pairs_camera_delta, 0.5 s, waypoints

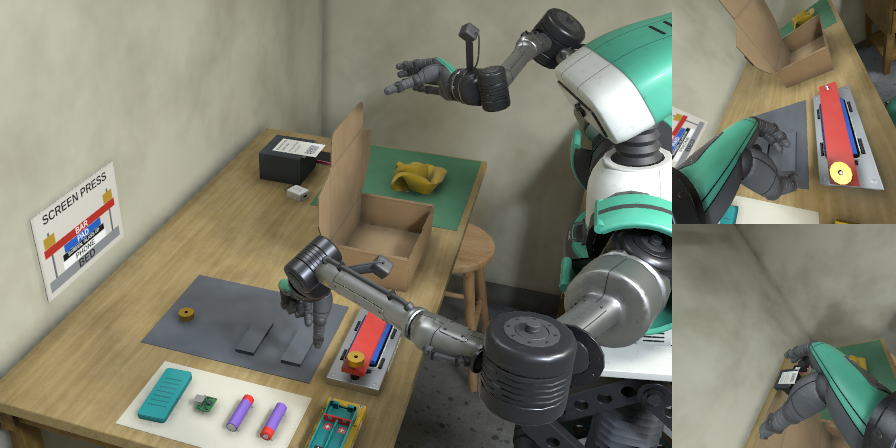R 118 -281 1399, -92 10 37, 27 -52 81, 96, tips 15 -12 123, 21 106 124, 4 106 125, -13 107 122, -28 104 102. L -33 171 1170, -1 87 50, 15 49 -86, 41, tips 15 -19 124, 24 -75 126, 6 -75 126, -10 -40 66, -22 -39 59. Base. Camera 826, 2 -86 -51

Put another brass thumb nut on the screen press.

R: position x=+0 y=+0 z=+0 | L: position x=-126 y=-25 z=+66 rotation rx=+0.1 ry=-28.9 rz=-16.2 grip=-1 thumb thumb_x=+1 thumb_y=+0 thumb_z=+0 index index_x=+0 index_y=-1 index_z=+0 middle middle_x=+0 middle_y=+0 middle_z=+0 ring ring_x=+0 ring_y=+0 ring_z=+0 little little_x=+1 little_y=+0 little_z=-1 | base forward=+0 left=+0 turn_left=+0.0
